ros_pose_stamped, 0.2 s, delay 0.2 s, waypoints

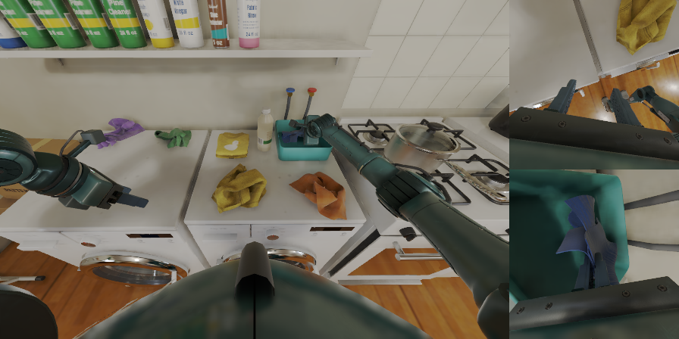R 766 -223 931, 76 1 -65, 65 -2 76, 5. L 355 295 1022, 35 -22 -91, -51 -86 1, 60. Base. Head 0 45. Camera 111 0 1358, 71 0 -71, 0 -100 0
right_pose: {position: {x: 0.7660, y: -0.2226, z: 0.9314}, orientation: {x: 0.645, y: 0.638, z: 0.304, w: 0.291}}
right_gripper: {position: 0.0045}
left_pose: {position: {x: 0.3548, y: 0.2949, z: 1.0216}, orientation: {x: 0.943, y: -0.254, z: 0.205, w: 0.062}}
left_gripper: {position: 0.0595}
base: {forward: 0.0000, left: 0.0000, turn_left: 0.000}
head: {pan: 0.000, tilt: 0.784}

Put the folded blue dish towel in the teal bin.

right_pose: {position: {x: 0.7627, y: -0.2241, z: 0.9266}, orientation: {x: 0.644, y: 0.637, z: 0.305, w: 0.293}}
right_gripper: {position: 0.0016}
left_pose: {position: {x: 0.3549, y: 0.2944, z: 1.0212}, orientation: {x: 0.943, y: -0.254, z: 0.205, w: 0.062}}
base: {forward: 0.0000, left: -0.0001, turn_left: 0.000}
